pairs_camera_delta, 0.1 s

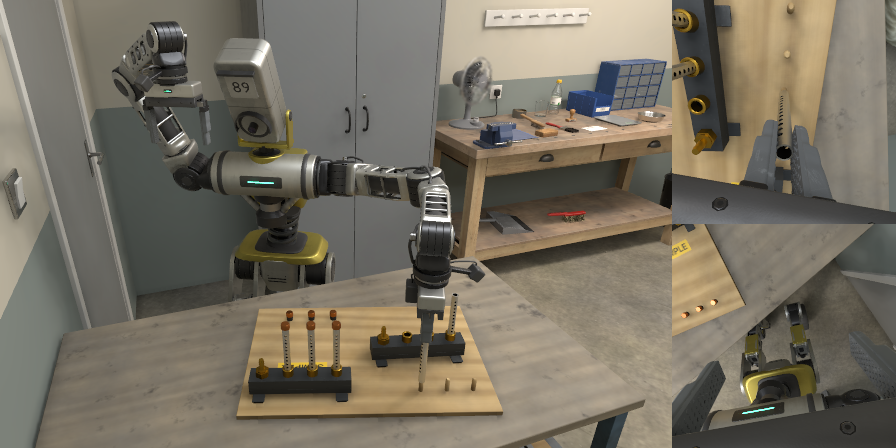R -345 -191 1087, 1 90 43, -99 -6 14, 110. L 176 213 960, 0 90 44, -14 43 -89, 13. Base. Camera 770, -1 -90 -43

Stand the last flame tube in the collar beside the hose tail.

R: position x=+0 y=+0 z=+0 | L: position x=-2 y=-31 z=-2 rotation rx=+0.0 ry=-7.8 rz=-3.8 grip=-13 | base forward=+0 left=+0 turn_left=+0.0
